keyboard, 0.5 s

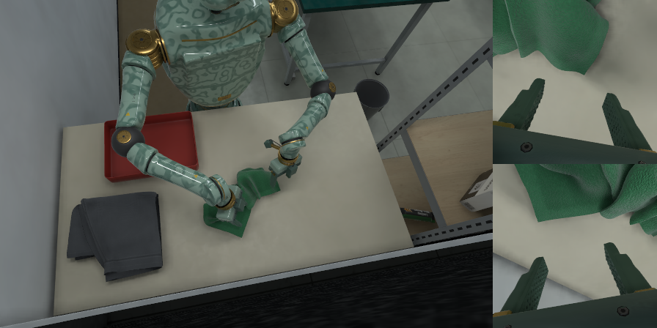R 40 1015 225, 41 90 -12, 24 2 97, 66. L 190 1046 364, -3 96 -28, 82 18 54, 68. Base. Camera 1136, 5 93 37, 100 -6 0

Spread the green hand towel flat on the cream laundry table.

R> d1 f51 s15 i3 e2 j5 L> a23 f26 s13 i3 e11 l10
